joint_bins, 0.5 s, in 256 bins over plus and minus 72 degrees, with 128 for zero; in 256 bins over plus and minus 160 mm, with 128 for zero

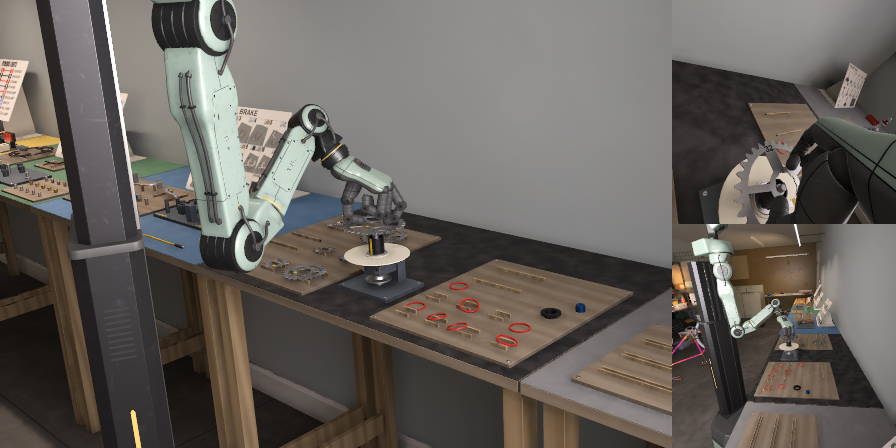R joints -45 -2 127 -36 -108 55, 427 198 134, -1 1 -100, 90 -45 -1, 23, tips 22 27 129, 22 86 130, 8 53 78, -14 51 69. Torso joints 751. Base. Camera -66 -1510 691, 22 93 -29, 96 -26 -8

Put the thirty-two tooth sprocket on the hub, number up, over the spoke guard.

129 125 124 130 134 131 18 128 128 128 128 128 128 128 128 128 128 128 128 128 128 128 128
